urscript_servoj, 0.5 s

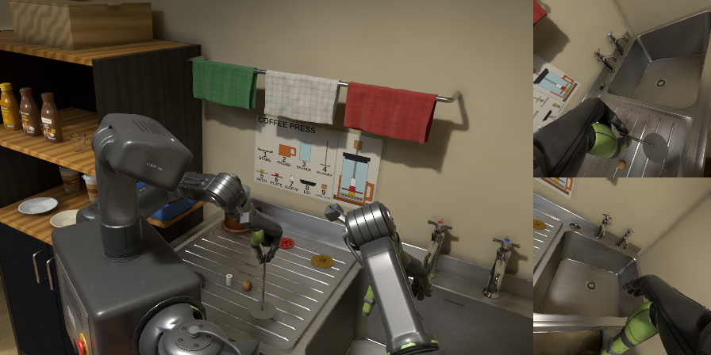R joints 88 58 -53 121 -105 102 -125, 437 -243 287, 0 0 -100, 100 0 0, 96, tips 15 -12 123, 21 106 124, 4 106 125, -13 107 122, -28 104 102. L joints 81 42 -64 134 62 -99 69, 401 105 194, 1 0 -100, -98 22 -1, 0, tips 15 -37 124, 16 -53 125, 6 -45 63, -10 -42 56, -22 -42 51. Torso joints 460. Base. Camera -173 -671 832, 54 74 -40, 82 -57 4
servoj([1.5376, 1.0210, -0.9192, 2.1191, -1.8355, 1.7823, -2.1849]) # right
rq_move(0) # right
set_thumb([0.015, -0.012, 0.123]) # right
set_index([0.021, 0.106, 0.124]) # right
set_middle([0.004, 0.106, 0.125]) # right
set_ring([-0.013, 0.107, 0.122]) # right
set_little([-0.028, 0.104, 0.102]) # right
servoj([1.4060, 0.7348, -1.1169, 2.3318, 1.0739, -1.7198, 1.2099]) # left
rq_move(255) # left
set_thumb([0.015, -0.037, 0.124]) # left
set_index([0.016, -0.053, 0.125]) # left
set_middle([0.006, -0.045, 0.063]) # left
set_ring([-0.010, -0.042, 0.056]) # left
set_little([-0.022, -0.042, 0.051]) # left
set_torso([0.460])
set_base([0.000, 0.000, 0.0000])

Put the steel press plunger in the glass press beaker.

servoj([1.4420, 0.7398, -1.0854, 2.3113, 1.1227, -1.7502, 1.2071]) # left
set_thumb([0.018, -0.052, 0.119]) # left
set_index([0.019, -0.039, 0.120]) # left
set_ring([-0.011, -0.042, 0.056]) # left
set_little([-0.022, -0.042, 0.050]) # left
set_base([0.000, 0.000, -0.0002])
